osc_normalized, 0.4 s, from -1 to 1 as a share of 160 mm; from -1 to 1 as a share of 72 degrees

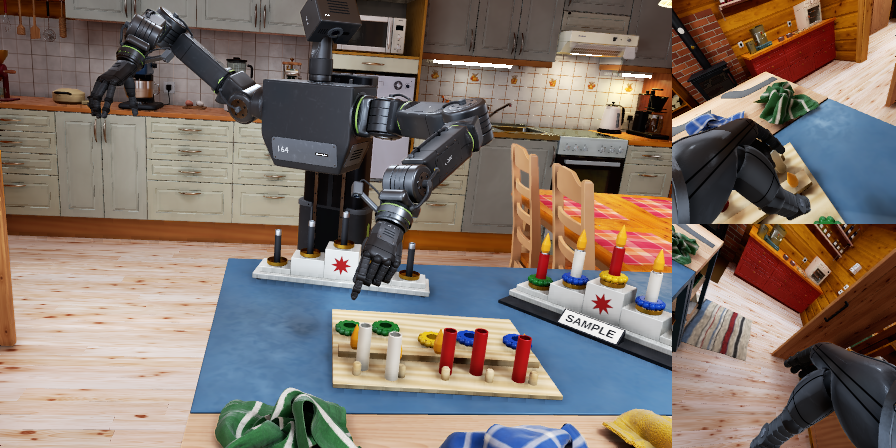R 494 -282 336, 0 0 -100, 100 0 0, 81, tips 13 -10 103, 18 89 104, 3 90 105, -11 90 102, -24 88 86. L 651 386 121, 11 -33 -94, -94 -35 1, 38, tips 12 -4 105, 12 -74 105, 5 -36 62, -9 -34 55, -18 -33 50. Base. Camera 1519 724 480, -88 -39 -26, -42 91 7

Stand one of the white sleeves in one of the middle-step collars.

[0.002, -0.001, -0.001, 0.000, 0.000, 0.000, -1.00, 0.000, 0.000, 0.000, 0.000, 0.000, 0.000, 0.000, 0.000, 0.000, 0.000, 0.000, 0.000, 0.000, 0.000, 0.000, 0.228, 0.180, -0.054, -0.005, 0.000, 0.135, 0.05, 0.000, 0.000, 0.000, 0.000, 0.000, 0.000, 0.000, 0.000, 0.000, 0.000, 0.000, 0.000, 0.000, 0.000, 0.000, 0.000, 0.000, 0.000]
